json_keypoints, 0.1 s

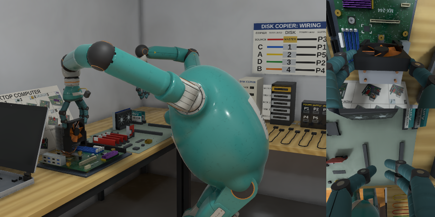R 367 -364 187, 0 -1 -100, -31 -95 1, 14, tips 0 -16 146, 12 15 146, -12 14 147. L 517 193 168, 0 0 -100, 33 94 0, 86, tips 0 54 145, 12 -49 147, -12 -49 147. Base. Camera -87 1540 500, 17 -97 -19, -98 -18 -1
{"right": {"points": [366.3, -362.7, 307.2, 371.8, -347.9, 187.1, 361.3, -379.9, 187.4], "thumb": [0.0, -16.1, 145.8], "index": [11.5, 14.9, 146.4], "middle": [-11.5, 14.4, 146.7]}, "left": {"points": [516.8, 192.7, 288.3, 534.3, 243.1, 168.5, 499.7, 143.2, 168.1], "thumb": [0.0, 53.6, 145.5], "index": [11.5, -49.4, 146.7], "middle": [-11.5, -49.1, 146.6]}, "base": [0.0, 0.0, 0.000]}

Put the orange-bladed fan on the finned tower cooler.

{"right": {"points": [366.4, -363.1, 307.6, 372.0, -348.1, 187.4, 361.3, -380.4, 187.7], "thumb": [0.0, -16.4, 145.9], "index": [11.5, 15.2, 146.6], "middle": [-11.5, 14.7, 146.8]}, "left": {"points": [516.7, 192.6, 282.6, 531.9, 236.1, 162.8, 502.0, 150.2, 162.4], "thumb": [0.0, 23.0, 142.6], "index": [11.5, -25.4, 144.7], "middle": [-11.5, -24.1, 144.6]}}
